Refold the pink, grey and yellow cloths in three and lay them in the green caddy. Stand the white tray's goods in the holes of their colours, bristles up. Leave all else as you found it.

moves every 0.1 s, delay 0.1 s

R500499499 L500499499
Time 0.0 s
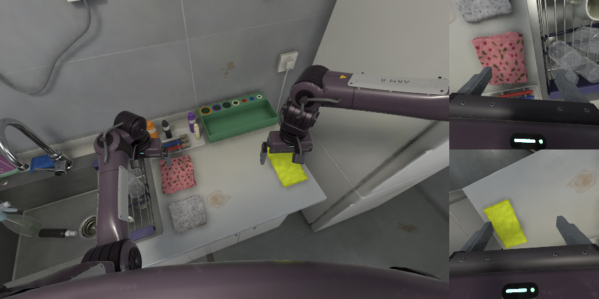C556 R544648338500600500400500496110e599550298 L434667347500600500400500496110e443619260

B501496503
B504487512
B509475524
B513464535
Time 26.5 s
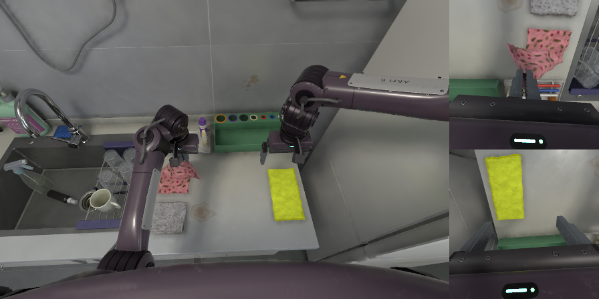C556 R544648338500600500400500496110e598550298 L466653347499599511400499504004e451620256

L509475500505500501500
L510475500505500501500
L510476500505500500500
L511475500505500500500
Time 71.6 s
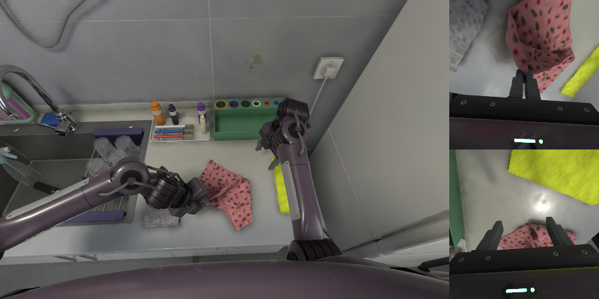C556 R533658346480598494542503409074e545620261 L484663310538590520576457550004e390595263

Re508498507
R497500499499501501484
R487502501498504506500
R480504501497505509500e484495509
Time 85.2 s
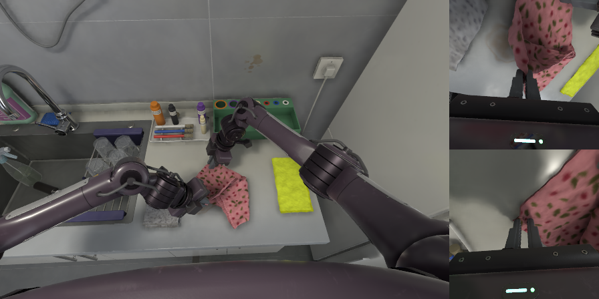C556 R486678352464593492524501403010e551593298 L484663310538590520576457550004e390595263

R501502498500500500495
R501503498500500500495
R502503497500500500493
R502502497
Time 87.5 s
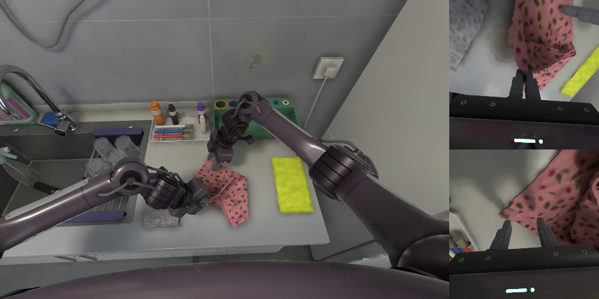C556 R487671350464593492524501403044e556594298 L484663310538590520576457550004e390595262

hold
hold
R500501499500501500500
R499503500500501499500
R499505500501501497500
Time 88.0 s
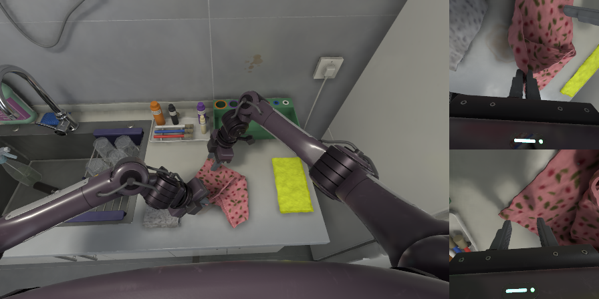C556 R487673351465593492523500403044e555594298 L484663310538590520576457550004e390595262

R498505500501501496500
R497506500501502496500
R497508501501502495500
R497508500501501495500
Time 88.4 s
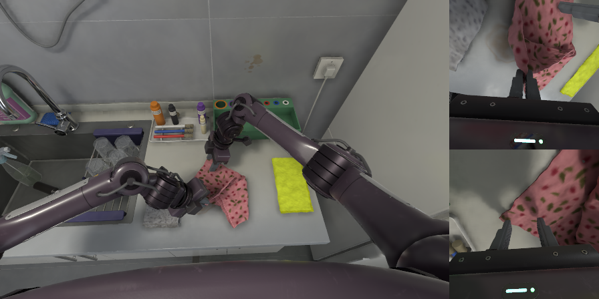C556 R485676351472596494521500402044e551593299 L484663310538590520576457550004e390595262

R498506500501501496500
R499504500501502497500
R500503500
R500501499501500499500
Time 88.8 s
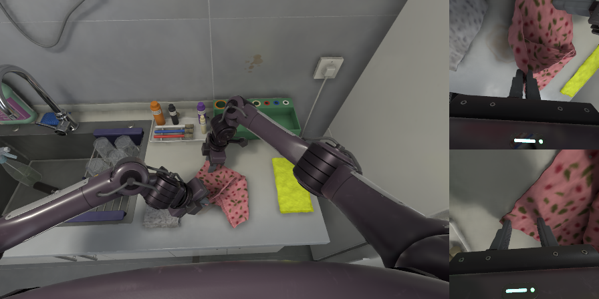C556 R484678352475597495519500402044e547592299 L484663310538590520576457550004e390595262

hold
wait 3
R501500499
R501501499500500500490
R500501498500500500490
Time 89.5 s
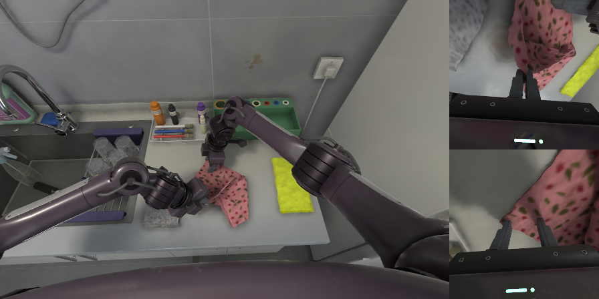C556 R484679352476597496519500402044e546592299 L484663310538590520576457550004e390595262

R500501498500500500490
hold
R501501498
hold
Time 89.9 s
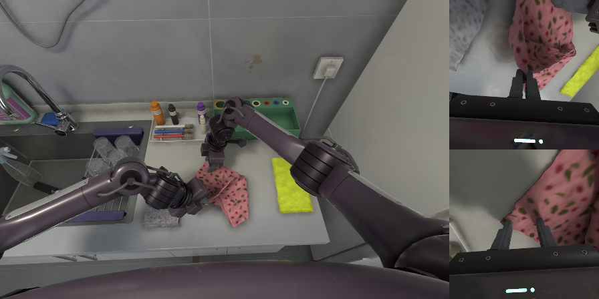C556 R484679352476597496519500402034e546591299 L484663310538590520576457550004e390595262

R501501498500500500504
R501502498
R501502498500500500491
R502501498500501501490
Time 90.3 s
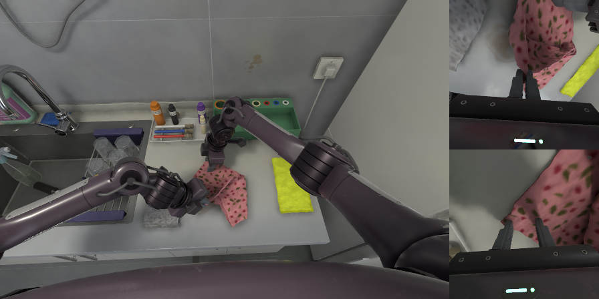C556 R484679352476597496519500402038e546591299 L484663310538590520576457550004e390595263

R502501498500501501490
R501502498500500500500
hold
hold
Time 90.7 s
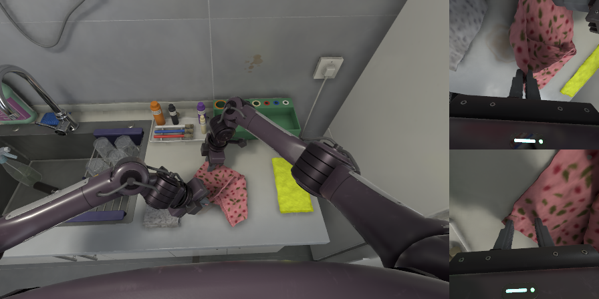C556 R484679352476597496519500402028e546592299 L484663310538590520576457550004e390595263

R502501498500500500504
hold
hold
hold
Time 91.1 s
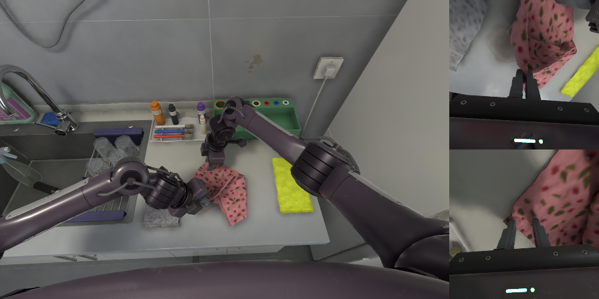C556 R484679352476597496519500402032e546592299 L484663310538590520576457550004e390595262

hold
R501502497
R501502497500500500490
R502501498500500500490
R502502498500500500490
hold
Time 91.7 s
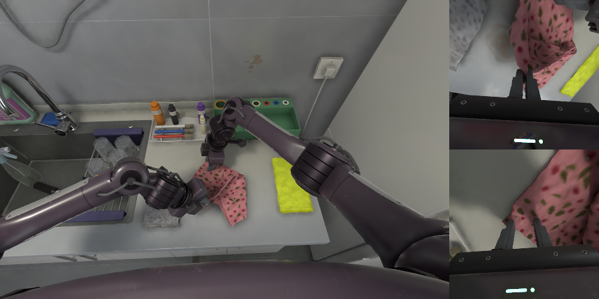C556 R484679352476597496519501402022e546592299 L484663310538590520576457550004e390595263

R502501497500500500504
hold
R501501498500500500497
hold
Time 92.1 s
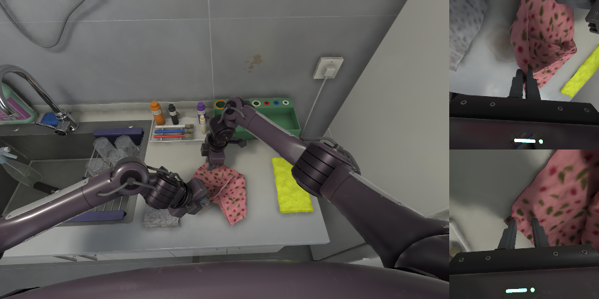C556 R484679352476597496519501402026e546592299 L484663310538590520576457550004e390595262

R501502498
hold
R502501498
hold
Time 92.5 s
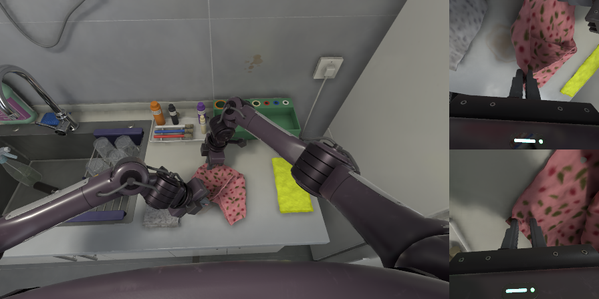C556 R484679352476597496519501402019e546592299 L484663310538590520576457550004e390595262

hold
hold
R502501498500500500497
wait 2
R501502498
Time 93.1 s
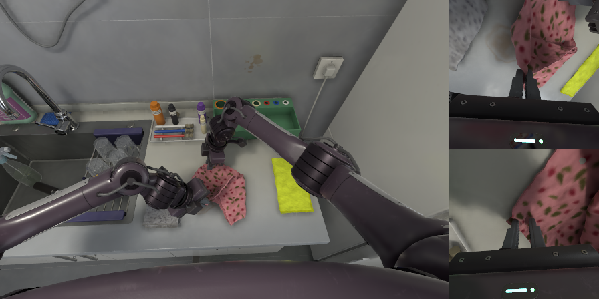C556 R484679352475597496519501402016e547592299 L484663310538590520576457550004e390595263

hold
R502501498
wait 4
R502501498500500500497
hold
R501502498
hold
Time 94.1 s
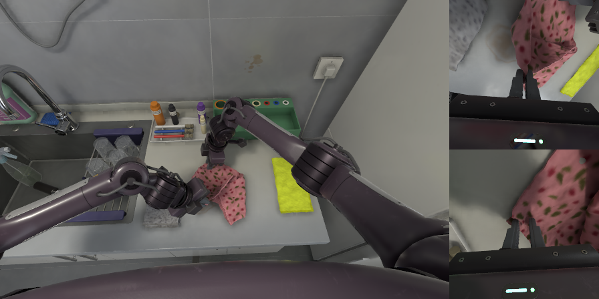C556 R484679352475597496519501402015e546592299 L484663310538590520576457550004e390595263

R502501498500500500497
R502501498500500500497
hold
hold
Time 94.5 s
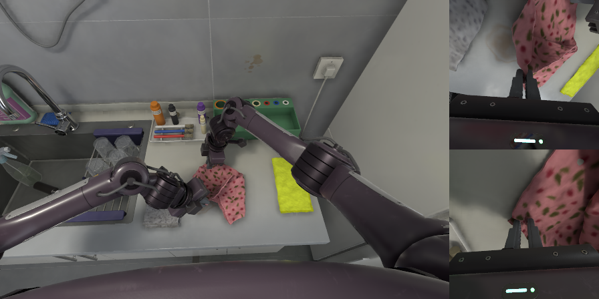C556 R484679352475597496519501402011e546592299 L484663310538590520576457550004e390595262

R502501498499500500497
hold
R501502498500500500497
hold
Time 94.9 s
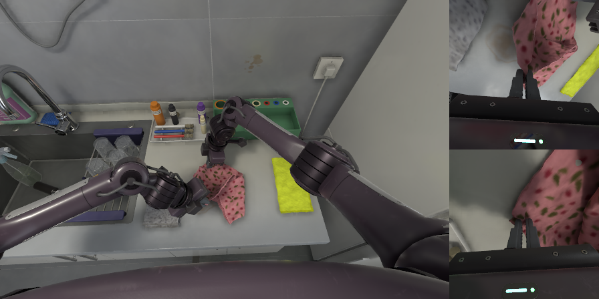C556 R484679352475597495519500402003e546591299 L484663310538590520576457550004e390595262

R502501497
hold
hold
R501501498500501500507
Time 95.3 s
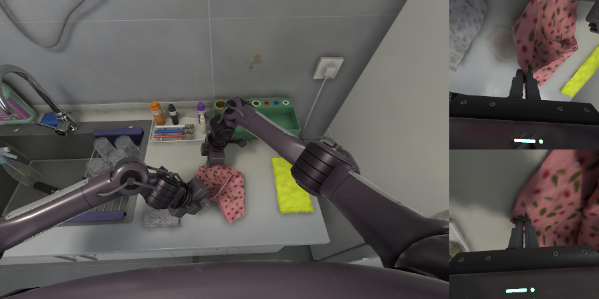C556 R484679352475597495519500402003e546592299 L484663310538590520576457550004e390595262

hold
R501501498500500500500
hold
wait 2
R505496497501500500500 L499497499501502501500
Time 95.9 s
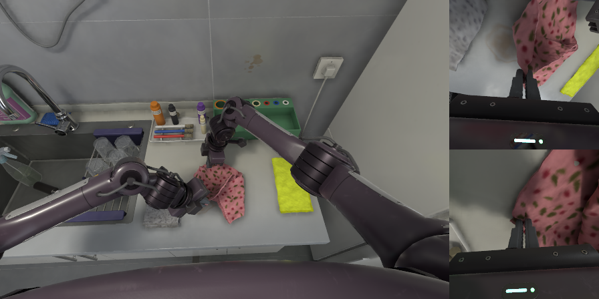C556 R484679352476597496519500402004e546592299 L484663310538590520576457550004e390595263

R508491497502501501500 L498495500502504502500
R511485497503501502500 L497493500504505503500
R513481496503501502500 L496491500505507504500
R515479496504502502500 L494488501505508504500
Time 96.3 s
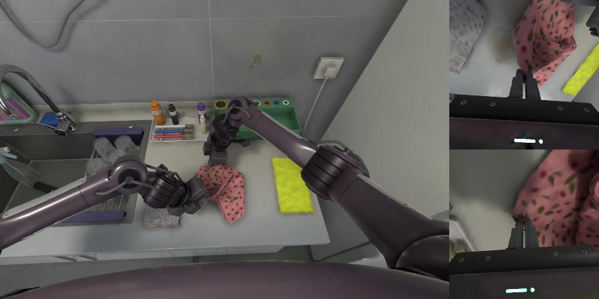C556 R488673351474597500517505402004e557595297 L482660310536591522581458541004e389593263

R516478496504502502500 L494488503506508504500
R516477497505501502500 L494488503506509505500
R515478497505501502500 L493488503506509505500
R514479498504502503500 L494487503506509505500
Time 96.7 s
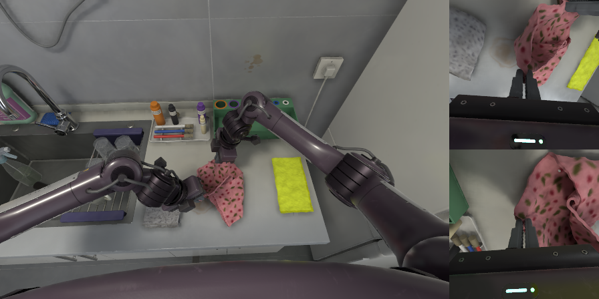C556 R495663350471595508514513402004e569597294 L479654312533591526588461526004e387590264

R513480498504502503500 L494487503506509505500
R512480499505502502500 L494487505507510505500
R512481499505503501500e518495497 L493488505507510506500
R512482499504503502500e520491499 L493487505507510507500
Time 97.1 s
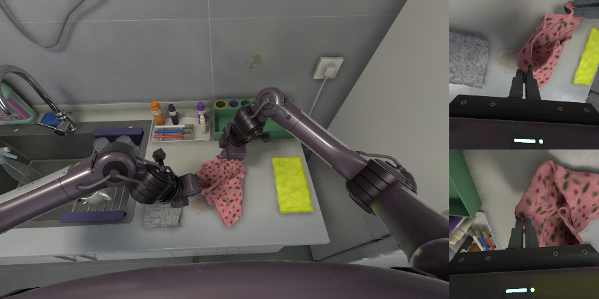C556 R499655350469594515511519402004e578596291 L476650314530591530593466511004e385586265

R511483499504503502500e519493498 L493487506507511507500
R511483499505502502500 L493487507507511507500e497490506
R511483499505502502500 L493487508508511507500
R510484499505503502500 L493487508508511507500
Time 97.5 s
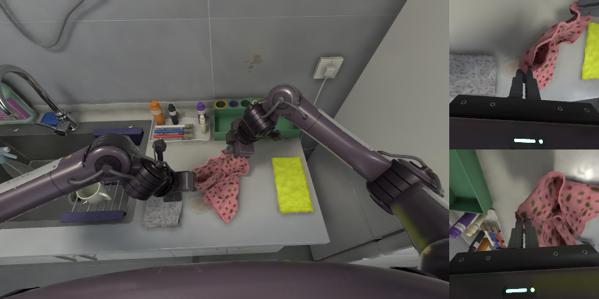C556 R505647350466591524506527404004e586594288 L472643318525590536597477489004e384583267

R509485499505503501500 L493487508507511507500
R509484499504503501500 L493486509507511507500
R510484500504503502500 L493487510508511507500
R510485500505503502500 L494487511508511507500
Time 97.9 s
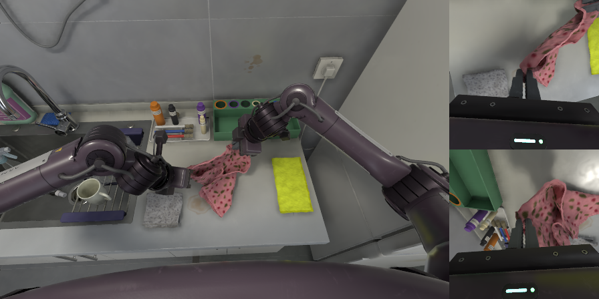C556 R509640350466588532500534406004e592593285 L469638322523588543595490471004e383579268

R509485499505503502500 L495486510507511507500
R509485500505503502500 L495486510507511507500
R509485500505503501500 L496486511508511507500
R508485500505502501500 L497486511508511507500
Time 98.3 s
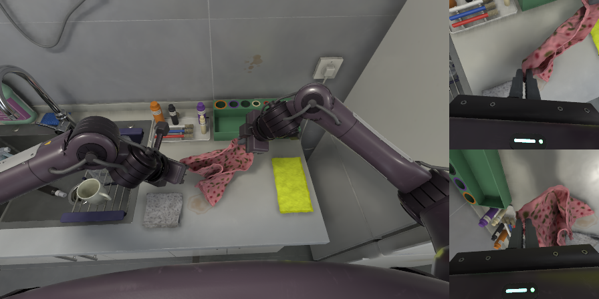C556 R513634350465585540495541409004e597592282 L467632327521585549589504454004e381576269

R508485501505502502500 L497486511507511507500
R508485501504503502500 L498487511507511508500
R509485501504503501500 L499487511506510509500
R509485501504502500500 L499487511506509509500
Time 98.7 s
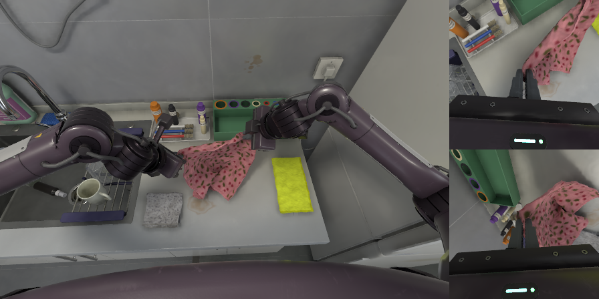C556 R516628351465582546491546412004e601590279 L466627332520582553580518442004e382574271

R508486501503502501500 L500486511506509510500
R508485502503502501500 L500487511505509511500
R508486503504503500500 L501487512505509511500e507491517
R508486503504503500500 L502487512505509511500e507485518
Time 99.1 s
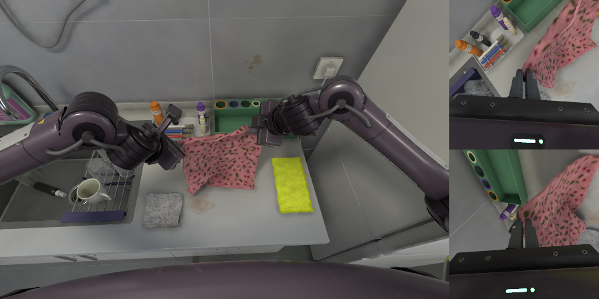C556 R520621352466578552487551415004e604588278 L466621338515580558565537433004e385571277

R508485503504502501500 L502486512505509511500e506483517
R507485504504502501500 L503486513505509511500e507482516
R507486504503502500500 L504486513505509510500e507480515
R507486504503502500500 L504486514506509510500e507481513
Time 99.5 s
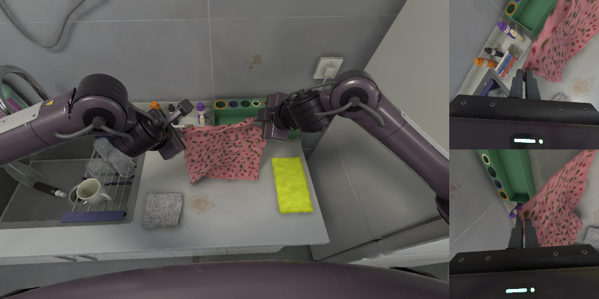C556 R522616354467575557484555418004e606586277 L468616344511578562550550429004e388563284

R507486504504502501500 L504486514506509511500e508482513
R506486505504503501500 L505486514505509511500e508480514
R506487504503503500500 L506487514505509510500e509484511
R506487505503502500500 L505487513505508510500e508491510
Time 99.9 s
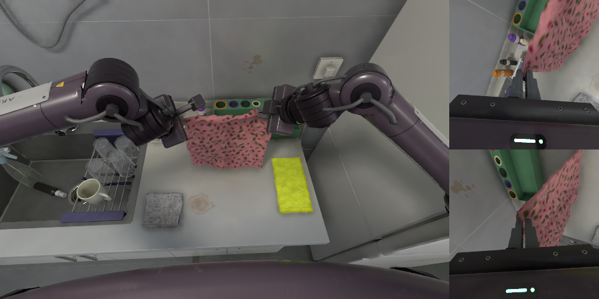C556 R525610356468572562481559421004e607584277 L470610351508574567530562428004e392555289

R505489505503501500500 L505488512504507509500
R503491503503501500500 L505491509503506507500
R502493501502501500500 L503493506503505505500
R501496500501501500500 L502495502
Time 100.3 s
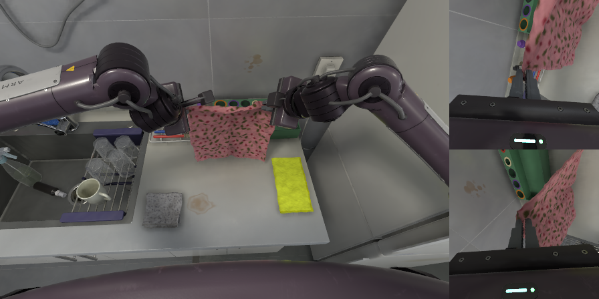C556 R527605359469569565479562424004e608583276 L472605356506570571513570430004e395553292

hold
hold
hold
hold
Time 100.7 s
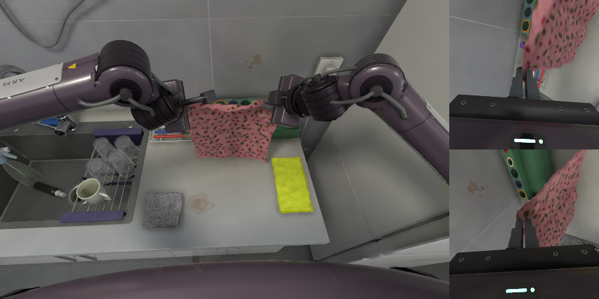C556 R528605359470569565479562425004e608583276 L473605357506570571513570430004e395553292

hold
R499499499 L499500498
hold
L499499499
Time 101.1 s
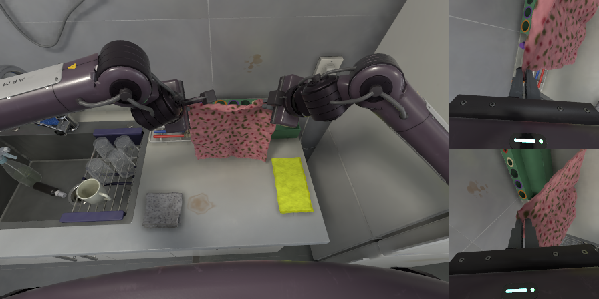C556 R527605359469569565479562425004e608583276 L472605356506570571513570430004e395553292

R499499498
hold
hold
R500499499
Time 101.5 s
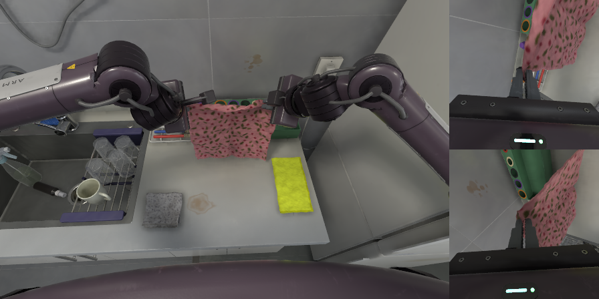C556 R527605359470569565479562425004e608583277 L472605357506570571513570430004e395553292

hold
hold
hold
hold
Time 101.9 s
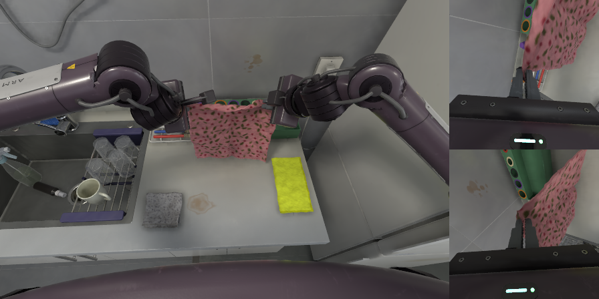C556 R527605359469569565479562425004e608583277 L472605357506570571513570430004e395553292

hold
hold
hold
R500498506 L498499505
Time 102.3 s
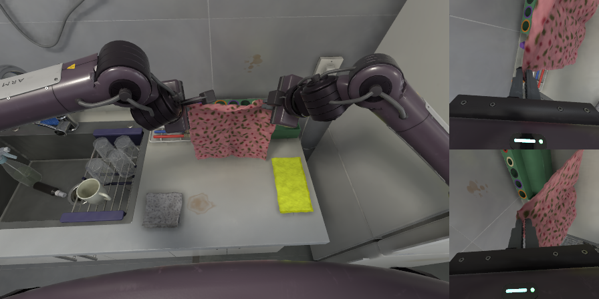C556 R527605359469569565479562425004e608583277 L472605357506570571513570430004e395553292

R500497514 L496499513
R499498517500500501500 L495499517
R499500516 L496500515
R500503506 L497503505499500500500
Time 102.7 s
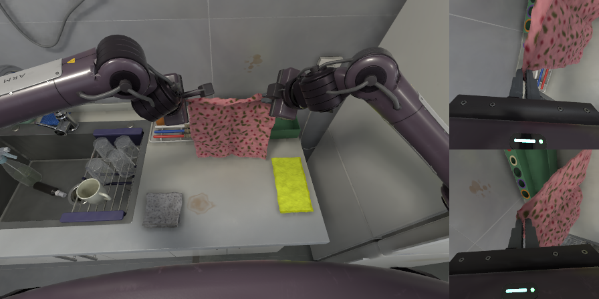C556 R527605366469569565478562424004e606584279 L471605363506570571513570430004e395553291

R502508494500500500500 L499508494498501500500
R502515484499500500500 L500515484498501500500
R501521480498499500500 L500521479498500500500
R501523480498499499500 L500523479497500500500
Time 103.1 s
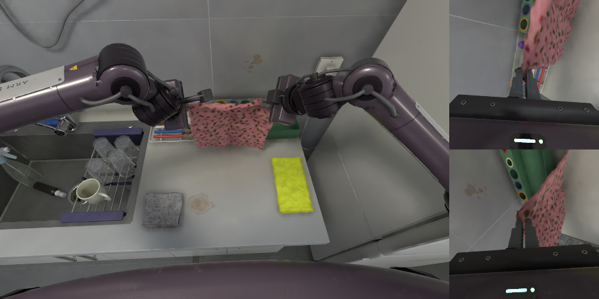C556 R528613360468570563479560423004e608585275 L471613358507573568512567427004e394556291

R501521481498500499500 L501521481497500500500
R501519481498500499500 L500520482497500500500
R501518481498499499500 L500518481497501500500
R501518481 L500518480497501500500
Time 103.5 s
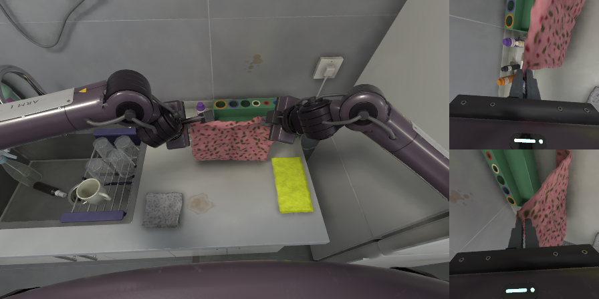C556 R528621353468573561480558421004e611586268 L471621351508576565512564424004e393559289

R501518480498499499500 L501517480498500500500
R502518480 L500517480498500500500
R501517480498499500500 L500518480497500500500
R501517480498499499500 L500518480497500500500
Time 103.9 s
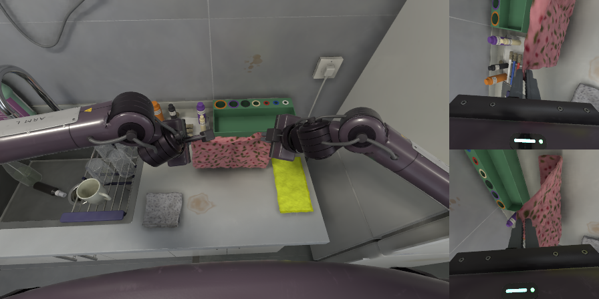C556 R528630344468575558482555419004e615586262 L472630341508578562512561421004e392563288

R501517480498499499500 L501517480497501500500
R501518480498500499500 L501517479497501500500
R501517479498500499500 L501516479498500499500
R502517479498499499500 L500517479497500499500
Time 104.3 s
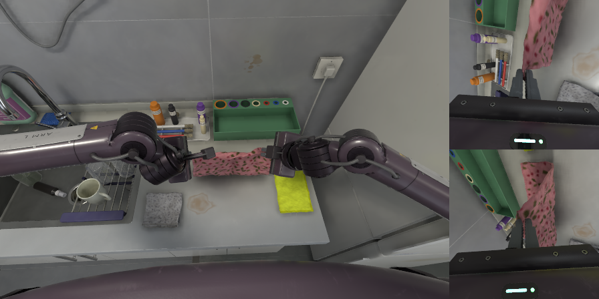C556 R529637336468577556483553417004e617585257 L472637334509581559512558419004e391566286

R502517480498499499500 L500517480497500500500
R501517480498499499500 L500517480497500500500
R501517480 L501517480498501500500
R501518480498499500500 L500518480497501500500
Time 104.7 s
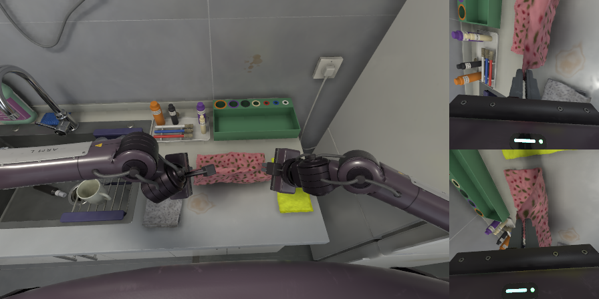C556 R529645328468579553485551415003e619583252 L473645325509583555511554417004e390570284

R501518480497499499500 L500517479497500500500
R501518479497499499500 L500517479497500500500
R501517480497499499500 L501518480496501500500
R501517480496499499500 L500518480496501500500
